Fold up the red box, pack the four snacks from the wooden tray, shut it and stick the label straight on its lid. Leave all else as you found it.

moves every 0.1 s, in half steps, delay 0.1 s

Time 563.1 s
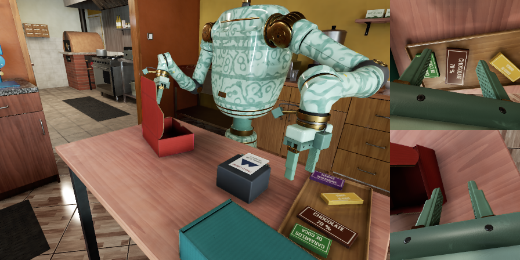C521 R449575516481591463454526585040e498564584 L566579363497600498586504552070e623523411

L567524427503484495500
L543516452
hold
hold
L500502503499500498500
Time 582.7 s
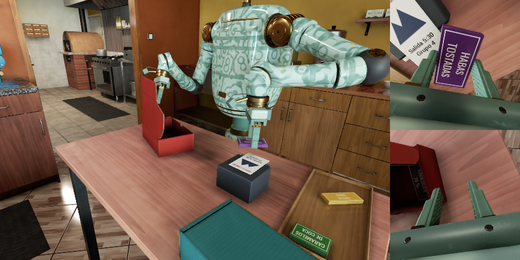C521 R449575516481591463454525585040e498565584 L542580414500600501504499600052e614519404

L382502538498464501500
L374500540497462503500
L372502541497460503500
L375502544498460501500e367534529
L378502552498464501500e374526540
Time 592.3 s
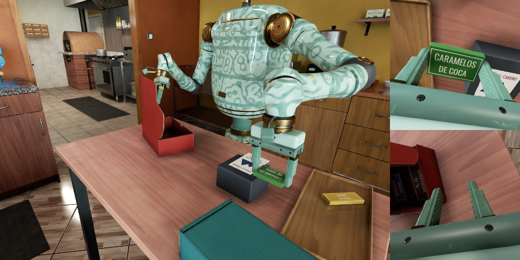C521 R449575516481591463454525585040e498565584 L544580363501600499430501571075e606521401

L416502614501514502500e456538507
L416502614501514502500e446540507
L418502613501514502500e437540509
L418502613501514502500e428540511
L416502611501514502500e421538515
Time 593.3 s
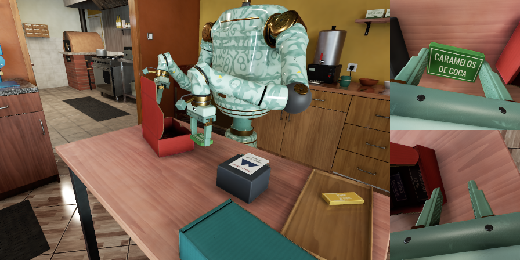C521 R449575516481591463454525585040e498565584 L499582425500600500450500587075e571540409

L422500615e402514552
L423502616e405512561
L424502615e408508571
L424500615500500503500e412504578
L423500616e414498587
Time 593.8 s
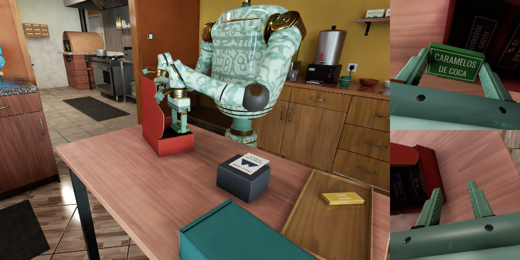C521 R449575516481591463454525585040e498565583 L478582454501600500453500588075e546543424

L426502613e421492592
L436500597e435488584
L450500574
L473502542
L492500515
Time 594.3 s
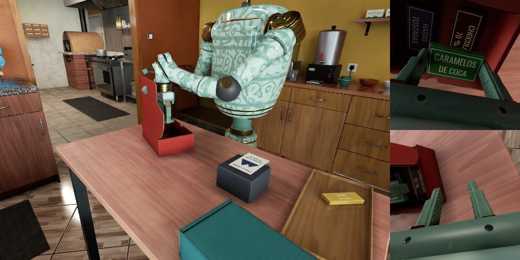C521 R449575516481591463454525585040e498565583 L462583479501600499453501588075e527541445

hold
hold
hold
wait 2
L500498497
hold
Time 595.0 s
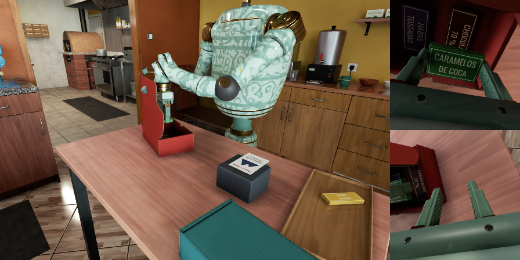C521 R449575516481591463454525585040e498565584 L462583480500600500453500588075e526541447

hold
hold
L493532498
L486566496
L489586496
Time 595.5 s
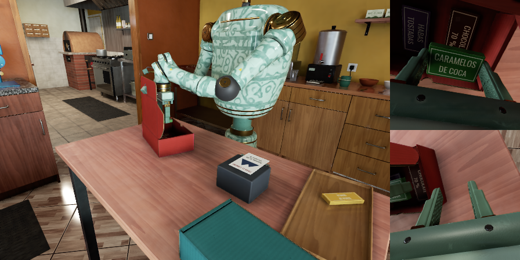C521 R449575516481591463454525585040e498565584 L461585479500600500453500588075e526541447

L496584498
L500564500
L503540500501500502515
L503518500
L500506500
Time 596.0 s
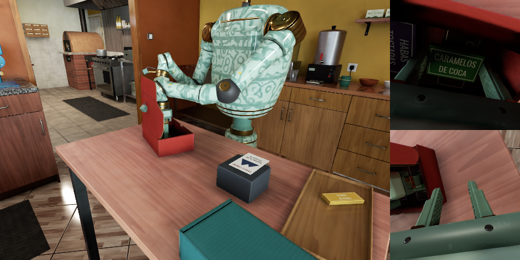C521 R449575516481591463454525585040e498565584 L460602479500600500453500588090e527544452

L500500500
hold
hold
hold
L501466502
L504432499
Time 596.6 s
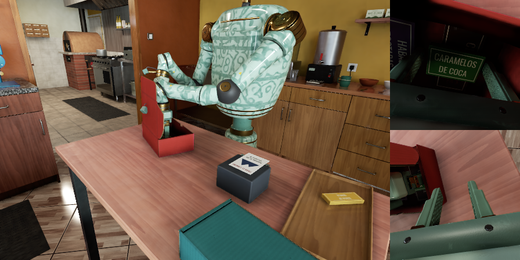C521 R449575516481591463454525585040e498565584 L460603479500600500453500588090e528545452

L514402488
L528398471
L550430436499500498500
L570472406
L581496389
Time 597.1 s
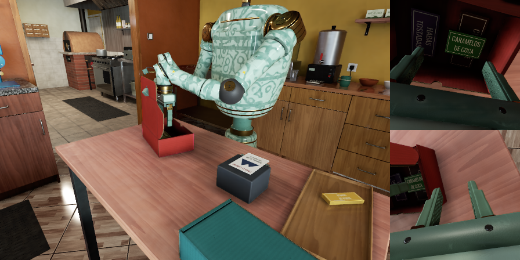C521 R449575516481591463454526585040e498565584 L465583473499600500453499588090e531543442

L584500386
L582500387e593502421
L585500390500502497461e596500431
L593500397500504497500e604494437
L601498406500506497500e611486442
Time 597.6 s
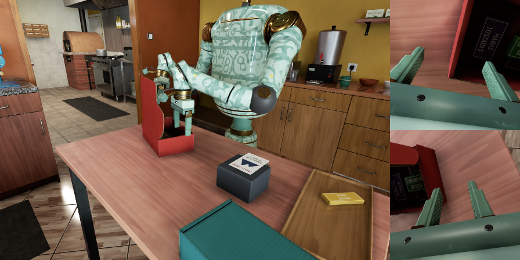C521 R449575516481591463454526585040e498565584 L486582444499600500453499588079e553544420

L611498418500510497500e619482451
L622498430500512497500e628476459
L624496436500514497500e635466466
L625496437500514497500e635452474
L625496437500514497500e633436481
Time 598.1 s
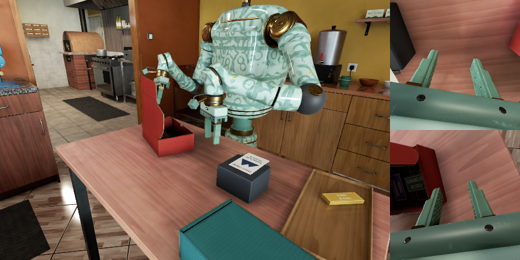C521 R449575516481591463454526585040e498565583 L514582423499600500461499592051e585539408

L622498440500514497500e627420486
L600496448500512497500e603420491
L580498461502510499500e575412489
L569498467502508499500
L563498469502508499500e546404489
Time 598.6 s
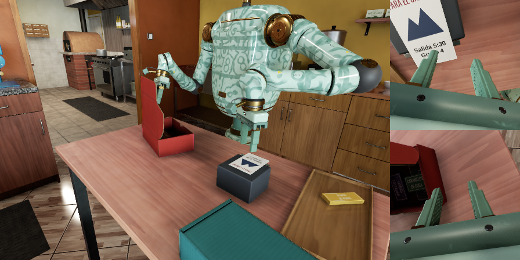C521 R449575516481591463454526585040e498565584 L542581409500600500471500596051e614520404

L555498472500508500500e542448509
L549498474500506500500e550506534
L549498474499504498500e553540549
L552498474499504498500
L565498465499508498500
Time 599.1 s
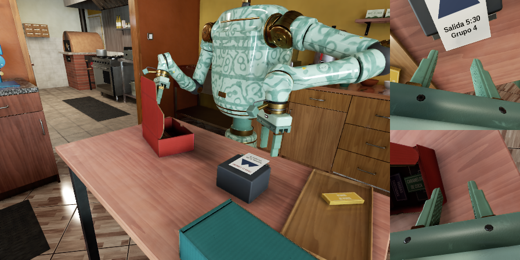C521 R449575516481591463454526585040e498565583 L555581401499600500477499597051e627512409

L592498450500512500500
L611498439500512500500
L623502434499512498500e548526577
L621506436500512497500e532526565
L620510434500510497500
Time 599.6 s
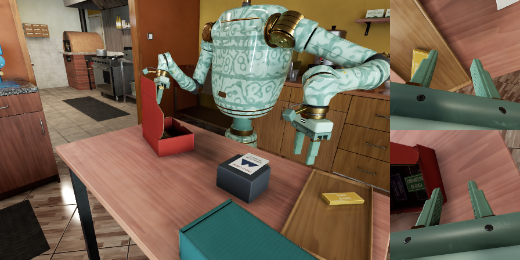C521 R449575516481591463454526585040e498565583 L581581388499600500486500599051e641519427

L610512440499508498500
L593512452499508498500
L562510468
L527506485
L505502496
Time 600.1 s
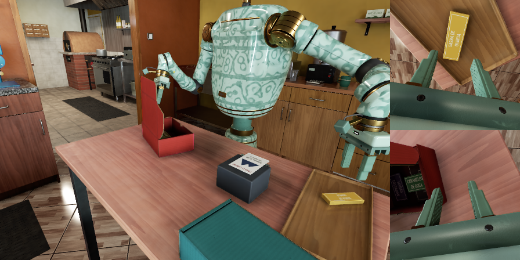C521 R449575516481591463454525585040e498565583 L606583375499600500494500600051e645523436

hold
hold
hold
L490534503500498500500
L483568504500496500500
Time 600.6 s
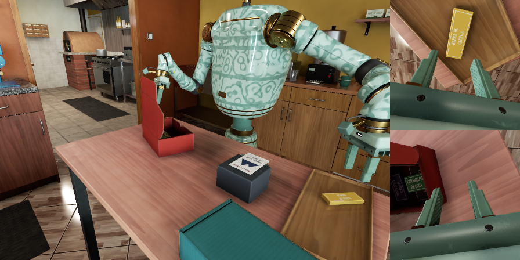C521 R449575516481591463454525585040e498565583 L607584374500600500494500600051e644523436

L483586504500496500500e474548507
L488582505500496500500e474548509
L493566504
L498546501498500501497
L500524500
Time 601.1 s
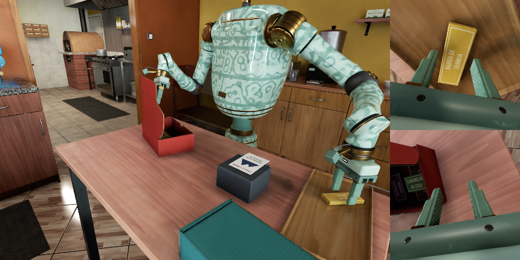C521 R449575516481591463454525585040e498565583 L604604375500600501491499600051e639533437

L501508502500500500497
L500500503500500500497
L501500502500500500497
L500500500500500500497
L500500500500500500497
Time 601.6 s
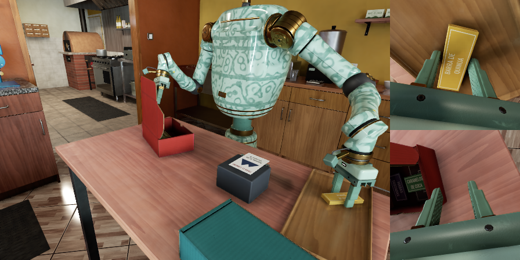C521 R449575516481591463454525585040e498565583 L604606375500600500491500600043e638535437

L500500500500500500497
L500500500500500500497
L500500500500500500497
L500500500500500500497
L500500500500500500497
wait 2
L500496500500500500497
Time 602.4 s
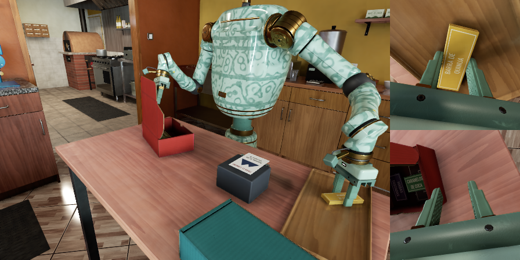C521 R449575516481591463454525585040e498565583 L604606375500600500491500600036e638535437

L498470501
L495436504
L482406510500498500500
L466392519500496500500
L436408533502494499500e513454475
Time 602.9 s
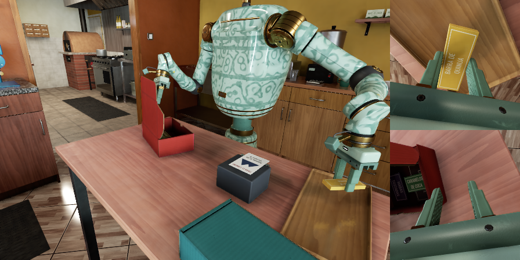C521 R449575516481591463454525585040e498565583 L601591376500600499490501599036e641529436

L411436547502490499500
L395466556500488500500
L389490561501488502500
L385500562501488502500
L386502561501488502500
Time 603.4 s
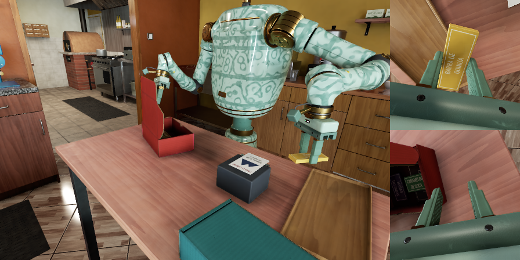C521 R449575516481591463454525585040e498564583 L577580389500600499481501598036e640519426

L393502557501488502500
L399502555501490502500e422450412
L417502545501492502500e417444421
L439500531501492502500e436468450
L453498522501492502500
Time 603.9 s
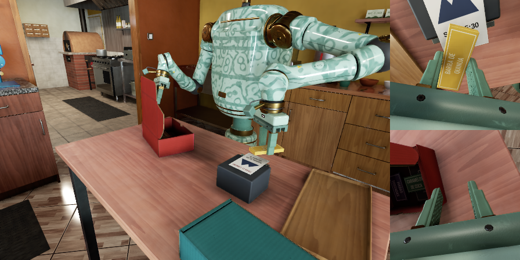C521 R449575516481591463455525585040e498565583 L551580402501600500473501596036e622508404

L453500522500494503500
L450500524498494501500
L431502533500492500500
L404502545498490501500
L385502554500490503500
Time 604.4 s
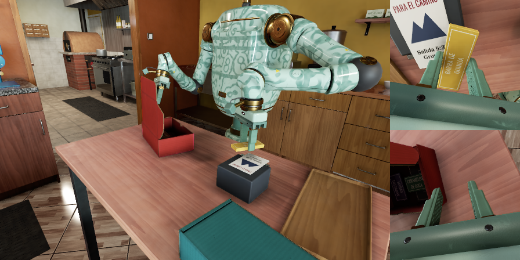C521 R449575516481591463454525585040e498565583 L536581409500600500466500594036e611521403

L382500556498490501500
L382500556498488501500
L383500558498488501500e373544527
L386502561500488503500e377534534
L388502567500490503500e382524541
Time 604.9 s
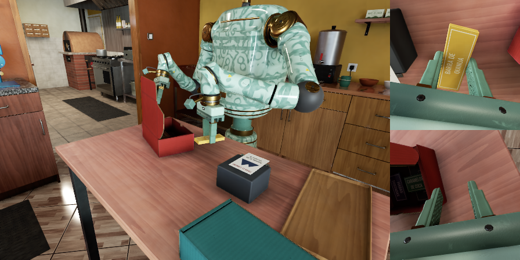C521 R449575516481591463454525585040e498565583 L506581424501600500458500591036e578538407

L398502577500492503500e390516547
L408502589e399514555
L419502599500498503500e407512561
L423502603e413508567
L432502593e424504565
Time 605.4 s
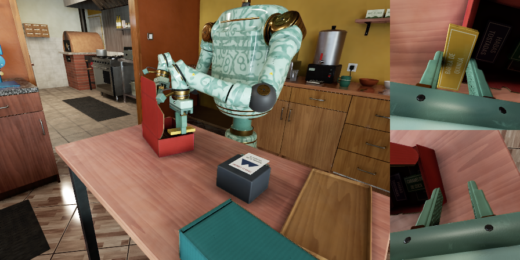C521 R449575516481591463454525585040e498565583 L481582447501600500454501589036e550542420

L446502575e442500558
L468502546
L487502519
hold
L502500499501498502500
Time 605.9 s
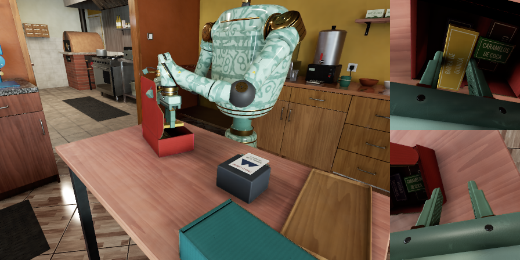C521 R449575516481591463454525585040e498565583 L471582460500600500454501589036e536542432

hold
hold
L502534499
L500566497
L500584500
